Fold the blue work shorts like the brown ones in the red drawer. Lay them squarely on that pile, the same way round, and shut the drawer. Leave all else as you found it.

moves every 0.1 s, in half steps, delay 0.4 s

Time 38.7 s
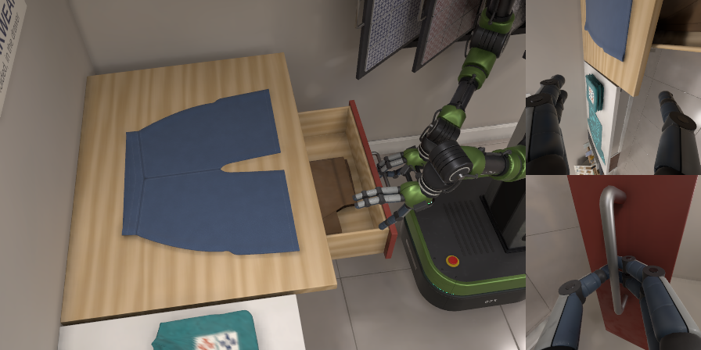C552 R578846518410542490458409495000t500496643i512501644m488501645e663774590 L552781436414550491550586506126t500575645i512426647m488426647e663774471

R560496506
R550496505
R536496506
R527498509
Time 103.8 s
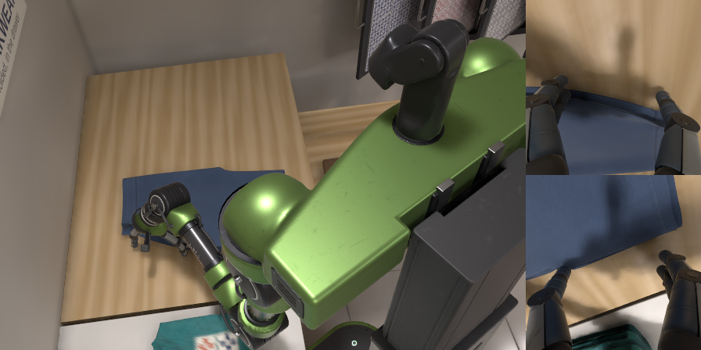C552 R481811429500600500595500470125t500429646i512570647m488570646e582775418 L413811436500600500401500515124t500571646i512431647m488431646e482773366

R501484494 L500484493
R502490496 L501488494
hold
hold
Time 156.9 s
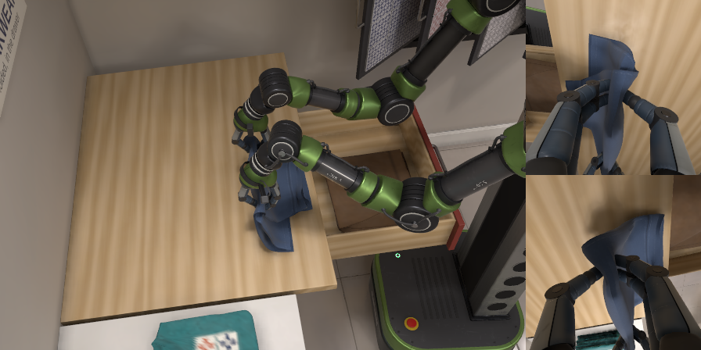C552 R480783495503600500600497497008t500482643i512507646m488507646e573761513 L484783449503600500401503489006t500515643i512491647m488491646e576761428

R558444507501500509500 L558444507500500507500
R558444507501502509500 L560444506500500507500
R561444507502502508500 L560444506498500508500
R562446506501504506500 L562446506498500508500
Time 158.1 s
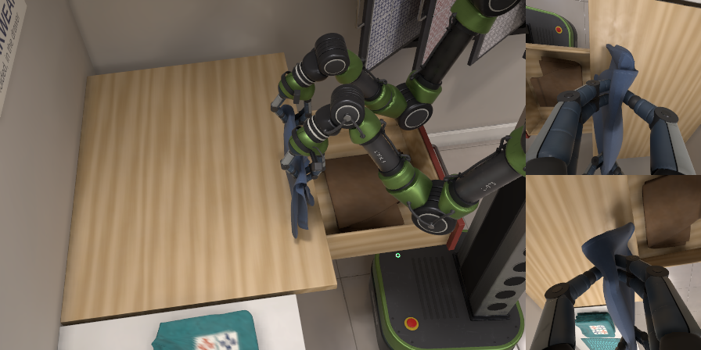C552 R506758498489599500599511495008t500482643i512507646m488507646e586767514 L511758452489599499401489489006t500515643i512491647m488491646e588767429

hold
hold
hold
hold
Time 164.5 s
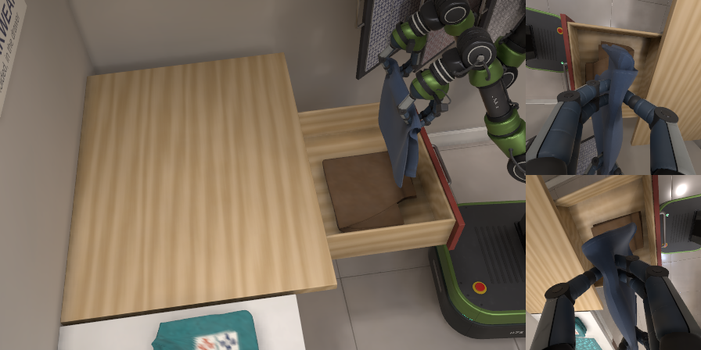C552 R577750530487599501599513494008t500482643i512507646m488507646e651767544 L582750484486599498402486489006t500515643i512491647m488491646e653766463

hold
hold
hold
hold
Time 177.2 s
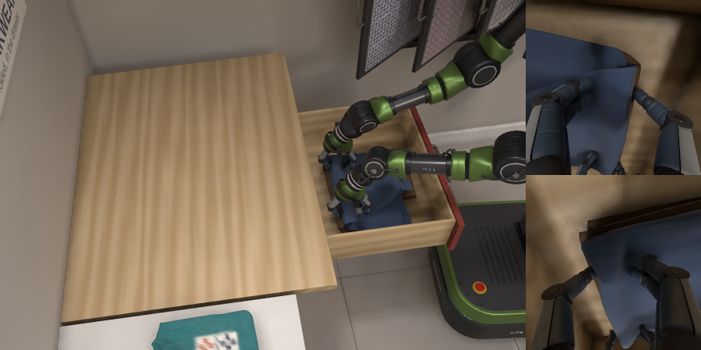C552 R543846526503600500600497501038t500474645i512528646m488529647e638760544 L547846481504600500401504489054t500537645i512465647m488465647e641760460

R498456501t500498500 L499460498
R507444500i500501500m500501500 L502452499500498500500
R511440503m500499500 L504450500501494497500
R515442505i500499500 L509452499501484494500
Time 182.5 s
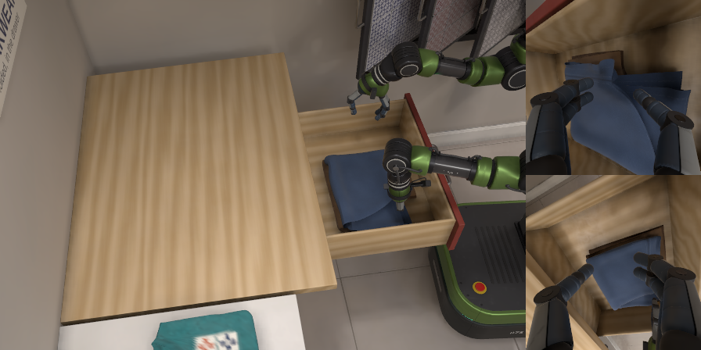C552 R565805547491600502599509485057t500463646i512536647m488536647e670773553 L585832490522583551496553415056t500537645i512464646m488464647e657769454

L500524519
L498522527
L499520529
L499514533
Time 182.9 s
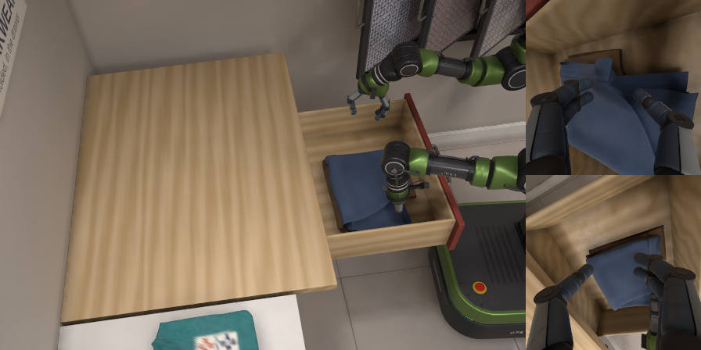C552 R565805547491600502599509485057t500463646i512536647m488536647e670773553 L585836492522583551496553415056t500537645i512464646m488464647e656768455

L498508534
L497502537
L499500536
L500500538
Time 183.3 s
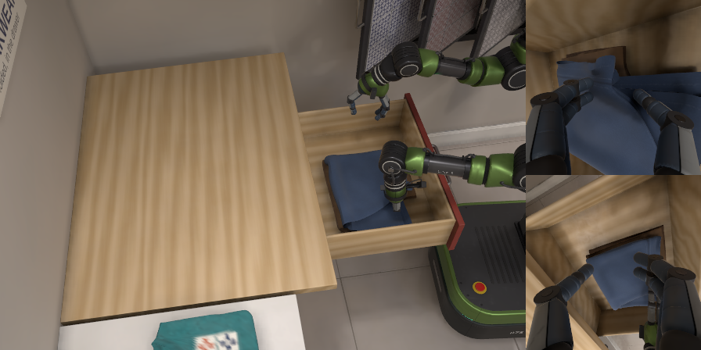C552 R564805547491600502599509485057t500463646i512536647m488536647e670773553 L585841496523583551496553415056t500537645i512464646m488464647e654767456

L502500538
L505500539
L510502536
L518502529t500499500
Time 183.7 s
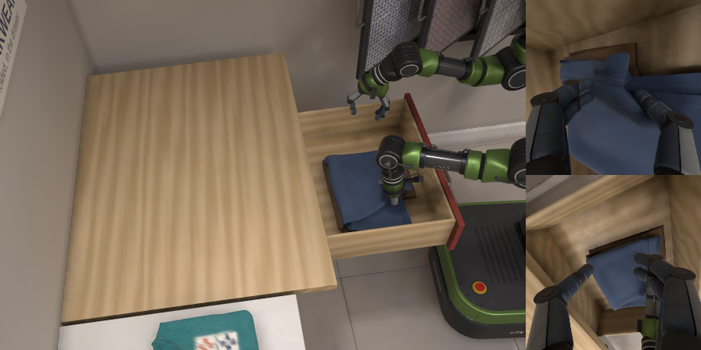C552 R565806547491600502599509485057t500463646i512536647m488536647e670773553 L584841502522583551496553415056t500537645i512464646m488464647e651766459

L524502520
L532502513
L539504509
L541504505
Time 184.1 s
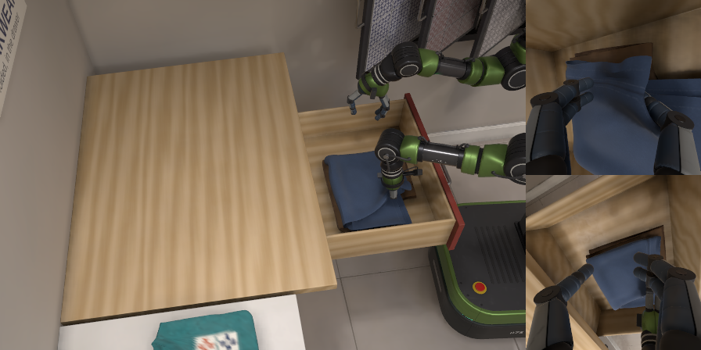C552 R564806547491600502599509485057t500463646i512536647m488536647e670773553 L585842509522583551496553415056t500538645i512464646m488464647e650765462

L543504504
L542504503
L539504499
L532504492
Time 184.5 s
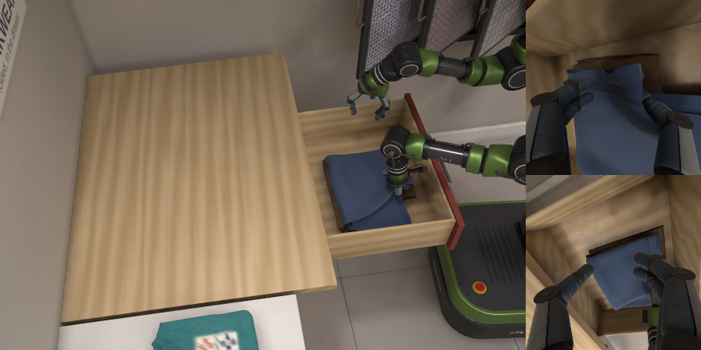C552 R565806547491600502599509485057t500463646i512536647m488536647e670773553 L590842511522583551496553415056t500537645i512464646m488464647e653766462

L526504484
L517502473t500501500
L513502464
L511500460
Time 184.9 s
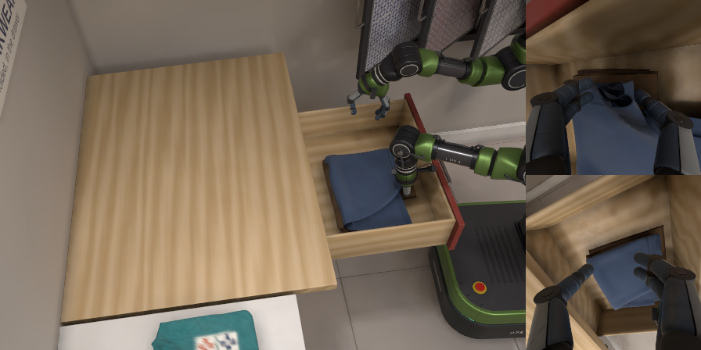C552 R565805547491600502599509485057t500463646i512536647m488536647e670773553 L596843512522583551496553415055t500537645i512464646m488464647e659769460

L510500459t500503501
L508498460
L505496459
L504494460t500503500
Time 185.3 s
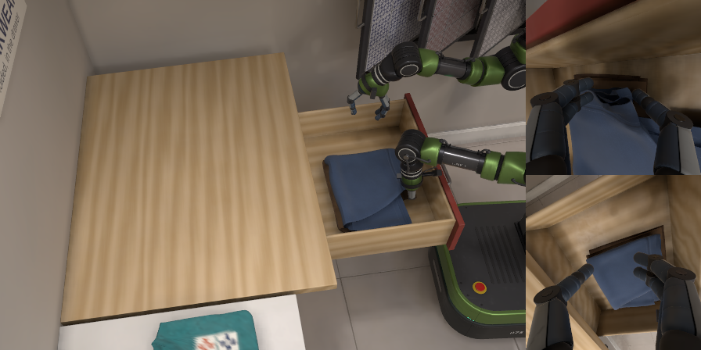C552 R565806547491600502599509485057t500463646i512536647m488536647e670773553 L599844508522583551496553415054t500535645i512464646m488464647e663770458

L501492464t500503500
L500488469t500501500
L498484473t500499500
L498480478
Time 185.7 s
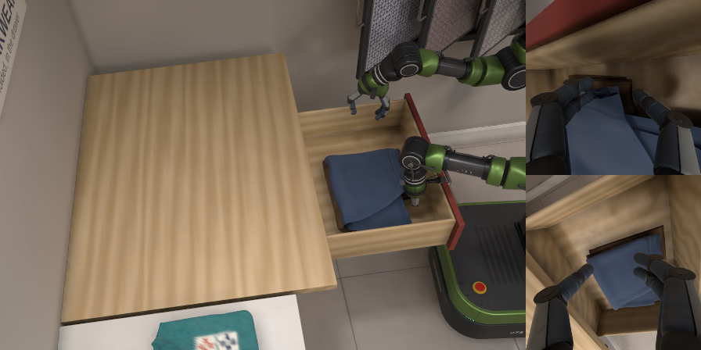C552 R565805547491600502599509485057t500463646i512536647m488536647e670773553 L600843501522583551496553415055t500537646i512464646m488464647e666771455

L496476482
L495474484
L494474487
L495474489
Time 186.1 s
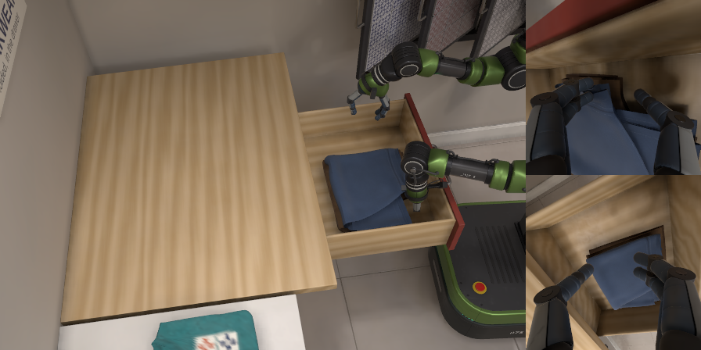C552 R564805547491600502599509485057t500463646i512536647m488536647e670773553 L600842496522583551496553415057t500538646i512464646m488464647e668772453

L496478493
L497480495
L498484497
L498488497
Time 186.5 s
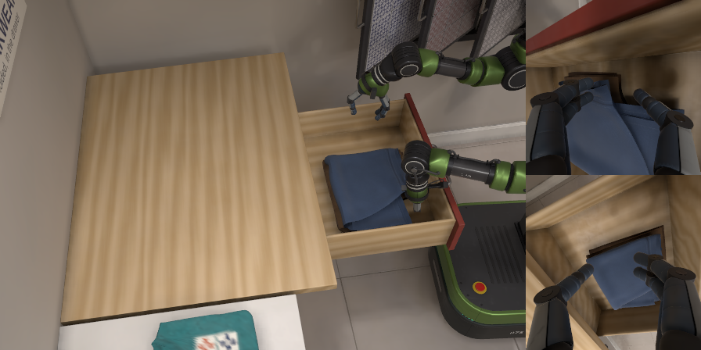C552 R565805547491600502599509485057t500463646i512536647m488536647e670773553 L599838493522583551496553415056t500538646i512464646m488464647e669772452

L499490498
hold
hold
hold
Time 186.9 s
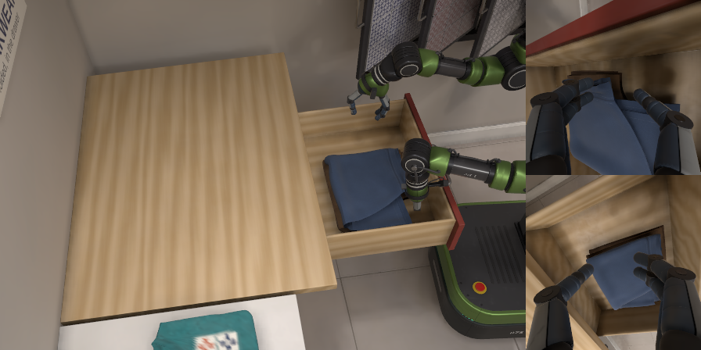C552 R565805547491600502599509485057t500463646i512536647m488536647e670773553 L598834492522583551496553415056t500538646i512464646m488464647e668772452

hold
L501500502
L499498503
L497496507
L496494509
L497494514
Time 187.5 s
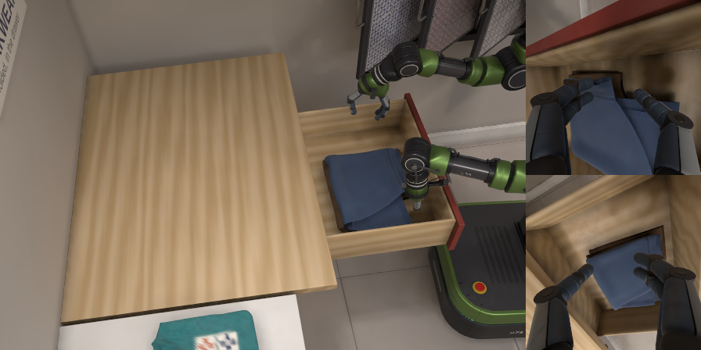C552 R565805547491600502599509485057t500463646i512536647m488536647e670773553 L598834492522583551496553415056t500538646i512464646m488464647e668772452

L494494518
L492494521
L490494525
L490494530
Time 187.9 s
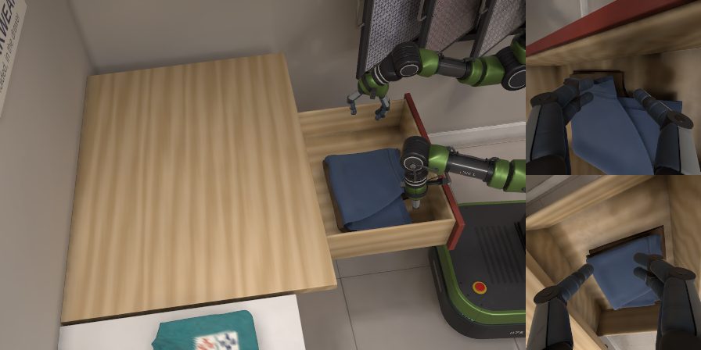C552 R565805547491600502599509485057t500463646i512536647m488536647e670773553 L597833493522583551496553415056t500538646i512464646m488464647e668772452

L490494534
L490496537
L488498538
L489500540
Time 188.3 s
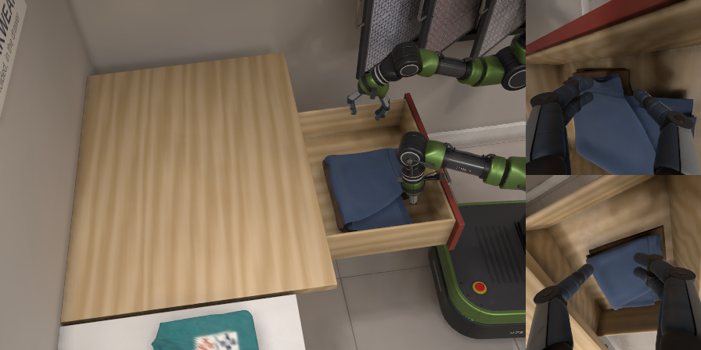C552 R565805547491600502599509485057t500463646i512536647m488536647e670773553 L596832496522583551496553415056t500538646i512464646m488464647e665771453

L488502542
L491506543
L494512539
L494518529
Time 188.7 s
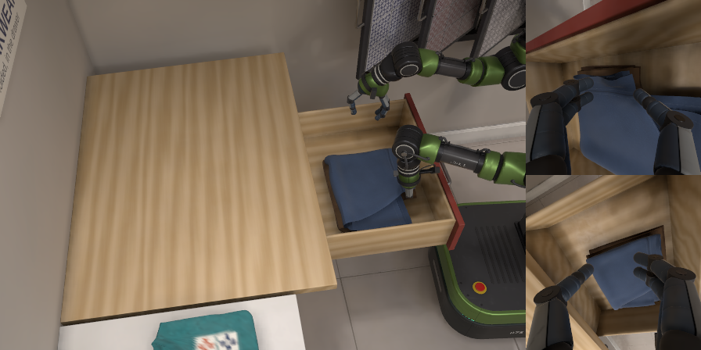C552 R565805547491600502599509485057t500463646i512536647m488536647e670773553 L594832502522583551496553415056t500538646i512464646m488464647e662770456

L497526518
L499534510
L503540505
L507540503
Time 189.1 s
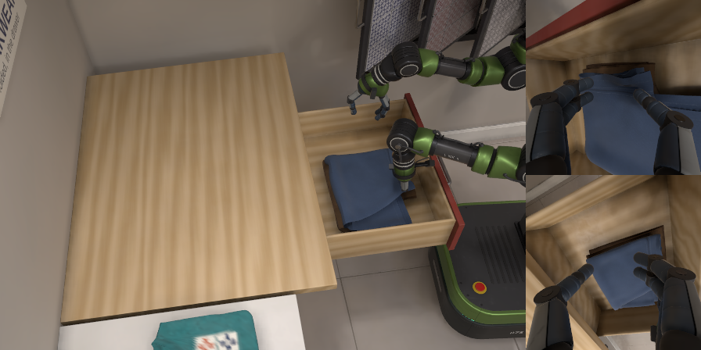C552 R564806547491600502599509485057t500463646i512536647m488536647e670773553 L592833509522583551496553415056t500538646i512464646m488464647e658768459

L514534503
L525522503
L537514503
L542510500t500501500
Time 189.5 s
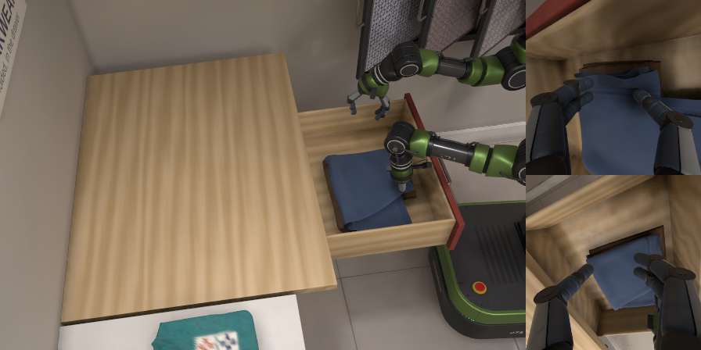C552 R565806547491600502599509485057t500463646i512536647m488536647e670773553 L591838511522583551496553415056t500538646i512464646m488464647e656767461

L539504499
L528490497502500499500t500504500
L518474496t500505501
L512462493t500506501
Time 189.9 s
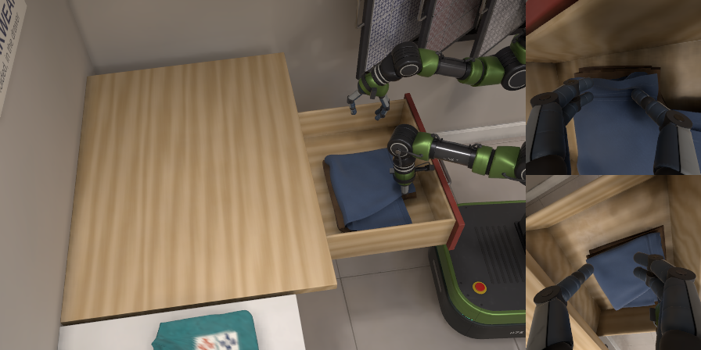C552 R565805547491600502599509485057t500463646i512536647m488536647e670773553 L595843512522583551496553415053t500534645i512464646m488464647e658768461

L506456491
L505456490t500502500
L502460487t500499500
L502462485t500498500
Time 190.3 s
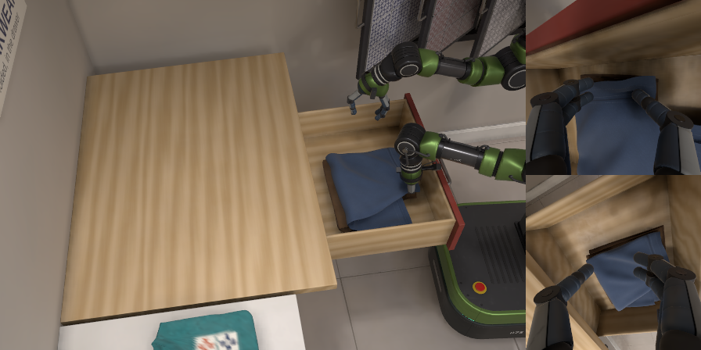C552 R565806547491600502599509485057t500463646i512536647m488536647e670773553 L599841512522583551496553415054t500536645i512464646m488464647e662770459

L500464481
L501464478
L500466477
L499466475
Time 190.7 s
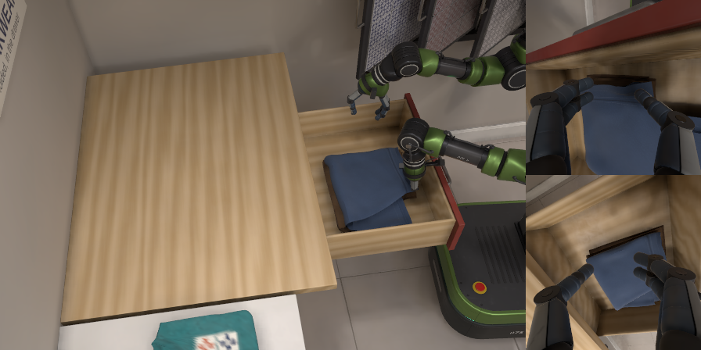C552 R565805547491600502599509485057t500463646i512536647m488536647e670773553 L600835510522583551496553415058t500539646i512464646m488464647e664771458

L498466473
L497468469
L497470469
L496474470
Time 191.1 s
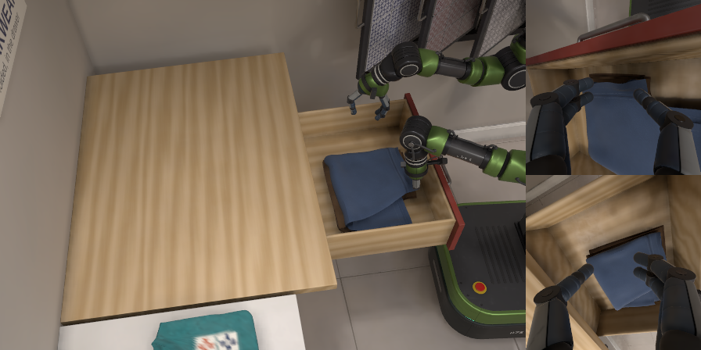C552 R565805547491600502599509485057t500463646i512536647m488536647e670773553 L599828507522583551496553415056t500538646i512464646m488464647e666771456

L497476472
L496480474
L498484478
L497486480
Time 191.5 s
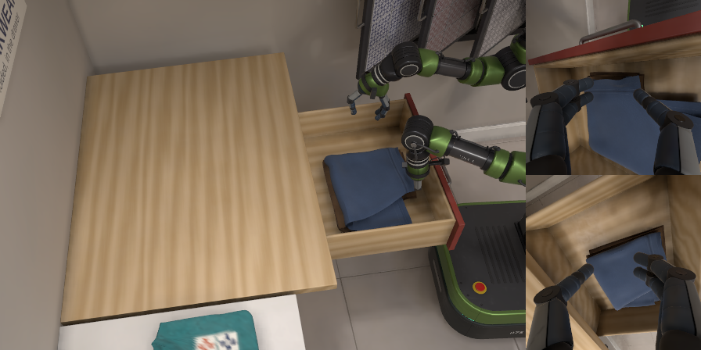C552 R565806547491600502599509485057t500463646i512536647m488536647e670773553 L599823502522583551496553415056t500538646i512464646m488464647e666771455

L497490483
L500492488
L500494493
hold
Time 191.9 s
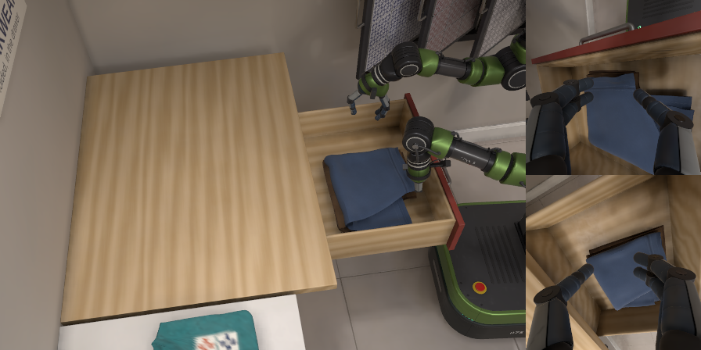C552 R565805547491600502599509485057t500463646i512536647m488536647e670773553 L598820498522583551496553415056t500538646i512464646m488464647e667772454

L501498497
hold
hold
L502498499t500495500i500505500m500505500
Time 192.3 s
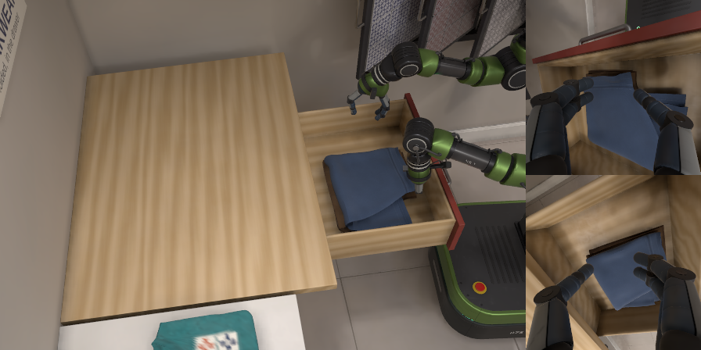C552 R565805547491600502599509485057t500463646i512536647m488536647e670773553 L597819496522583551496553415056t500538646i512464646m488464647e667772453

R503496501 L503496498501496502500
R503494501 L505490497502494503500t500495500m500505500
R504490500 L508486498502488503500t500495500i500505500m500505500
R504488500 L511482495503484505500t500494500i500505500m500505500
R506486499498500501500 L515480493504480507500t500494500m500505500
R507484500 L518476491505476509500t500494500i500505500m500505500
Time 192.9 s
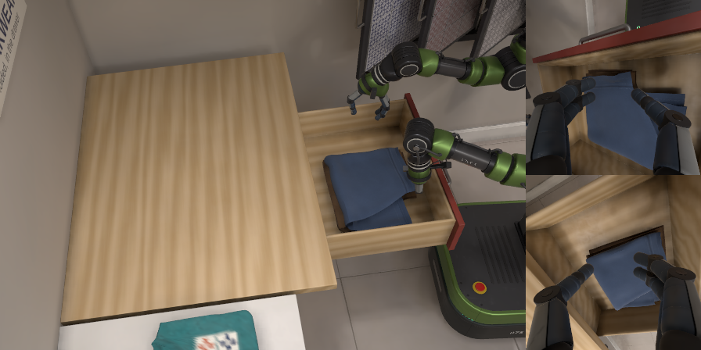C552 R565805547491600502599509485057t500463646i512536647m488536647e670773553 L597818495522583551496553415050t500534646i512467646m488467647e667772453

R508482502 L521472492508472509500t500494500i500505500m500505500
R508478502501500502500 L524468490508468509500t500494500m500505500
R510476501 L527468490509466511500t500494500i500504500m500505500
R509476499 L529470489507464512500t500494500i500504500m500505500
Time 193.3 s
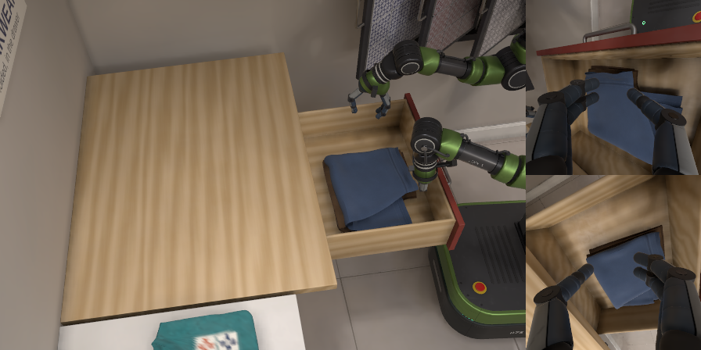C552 R565804547491600501599509485057t500463646i512536647m488536647e670773554 L599815495514583555503555416037t500527646i512473646m488473647e671773451

R509476499 L530474488507464512500t500494500i500504500m500505500
R509476499 L533480489509464511500t500494500i500504500m500505500
R510476501501500502500 L533484489509464511500t500494500i500504500m500505500
R510476501 L535490488509464511500t500494500i500504501m500505500
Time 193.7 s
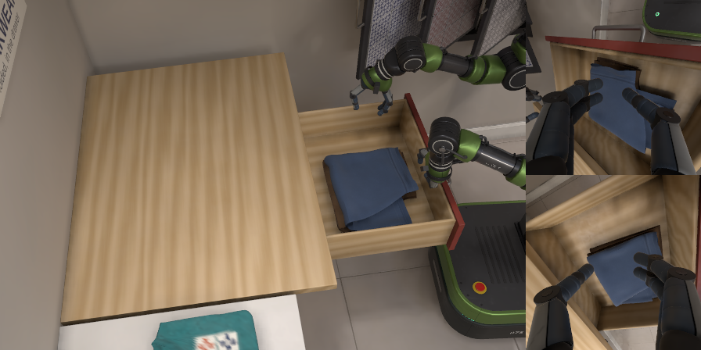C552 R566800547491600501598510485057t500463646i512536647m488536647e671773554 L602810493498581559515559420025t500520646i512478646m488479647e679774448

R510478501 L536494490507464512500t500494500i500504501m500505500
R510478501 L539498488507464512500t500494500i500505500m500505500
R509476499 L544500487508464514500t500495500i500506500m500505500
R509476499499500503500 L549502484510464513500i500506500m500506500
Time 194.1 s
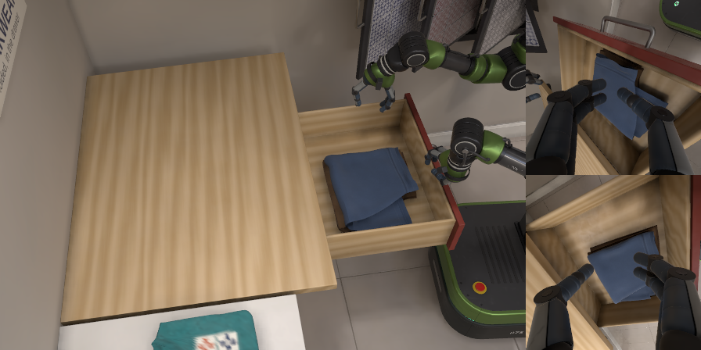C552 R567797547490600502598510485057t500463646i512536647m488536647e671773554 L606807492483578561525563427014t500514646i512482646m488484647e691774444

R509476499 L552500485510464513500i500506500m500506500
R510476501 L554500485509464511500i500506500m500505500
R510476501 L554500485507464512500t500497499i500503499m500502499
R508476502 L553500486507464512500t500491496i500507497m500507497
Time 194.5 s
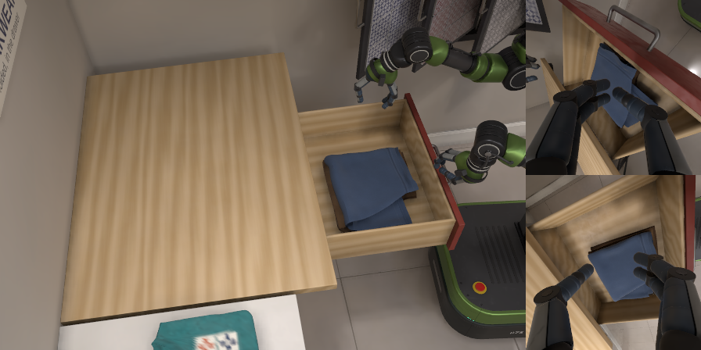C552 R569793547490599502598511485057t500463646i512536647m488536647e671773554 L613807490463573558536569437001t500507646i512488647m488490647e704773439

R508478502 L551500487508464514500t500487493i500510495m500510495
R508478502 L545500489510464513500t500484491i500512494m500513494
R510476501501500502500 L541502491510464513500t500490494i500507496m500508496
R510476501 L534502493509464511500t500496498i500503499m500504498
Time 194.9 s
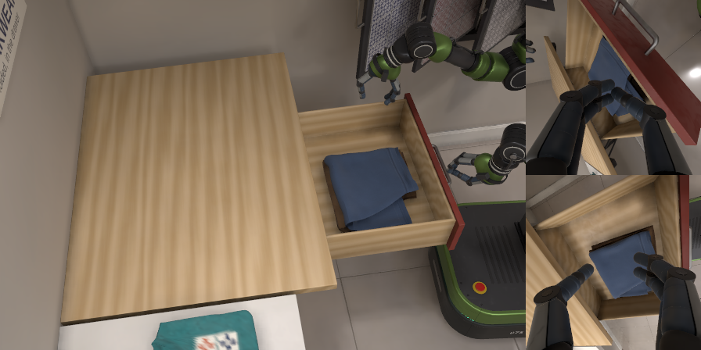C552 R570789547488599502598512485057t500463646i512536647m488536647e671773554 L620807487448568552543574447000t500505646i512493647m488494647e719768431

R509476499 L528504497507464512500t500501500i500499500m500500499
R507476500 L524512497507464512500m500500499
R508476502 L520524497508464514500m500501500
R510476501499500503500 L518538498510464513500m500501500
